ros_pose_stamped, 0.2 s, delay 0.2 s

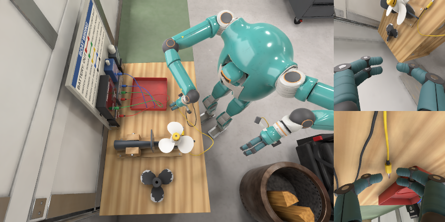R 452 -86 31, 12 -38 -92, 99 2 12, 26, tips 0 -22 129, 12 21 130, -12 21 131. L 437 345 332, 78 -10 -62, -63 -7 -78, 26, tips 0 23 129, 12 -21 130, -12 -21 131. Base. Camera 766 306 1063, -21 -34 -92, -84 55 -1
right_pose: {position: {x: 0.4519, y: -0.0862, z: 0.0312}, orientation: {x: 0.693, y: 0.692, z: -0.091, w: 0.180}}
right_gripper: {position: 0.0264}
right_thumb: {thumb_x: 0.0000, thumb_y: -0.0221, thumb_z: 0.1294}
right_index: {index_x: 0.0115, index_y: 0.0214, index_z: 0.1303}
right_middle: {middle_x: -0.0115, middle_y: 0.0213, middle_z: 0.1306}
left_pose: {position: {x: 0.4366, y: 0.3452, z: 0.3320}, orientation: {x: -0.643, y: 0.630, z: -0.346, w: 0.264}}
left_gripper: {position: 0.0265}
left_thumb: {thumb_x: 0.0000, thumb_y: 0.0226, thumb_z: 0.1290}
left_index: {index_x: 0.0115, index_y: -0.0209, index_z: 0.1304}
left_middle: {middle_x: -0.0115, middle_y: -0.0210, middle_z: 0.1309}
base: {forward: 0.0000, left: 0.0000, turn_left: 0.000}

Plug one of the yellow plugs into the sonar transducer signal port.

right_pose: {position: {x: 0.4559, y: -0.0843, z: 0.0003}, orientation: {x: 0.698, y: 0.687, z: -0.093, w: 0.180}}
right_gripper: {position: 0.0266}
right_thumb: {thumb_x: 0.0000, thumb_y: -0.0225, thumb_z: 0.1295}
right_index: {index_x: 0.0115, index_y: 0.0216, index_z: 0.1305}
right_middle: {middle_x: -0.0115, middle_y: 0.0216, middle_z: 0.1304}
left_pose: {position: {x: 0.4365, y: 0.3449, z: 0.3311}, orientation: {x: -0.643, y: 0.630, z: -0.346, w: 0.264}}
left_thumb: {thumb_x: 0.0000, thumb_y: 0.0226, thumb_z: 0.1287}
left_index: {index_x: 0.0115, index_y: -0.0208, index_z: 0.1302}
left_middle: {middle_x: -0.0115, middle_y: -0.0208, middle_z: 0.1308}
base: {forward: 0.0000, left: 0.0001, turn_left: 0.000}
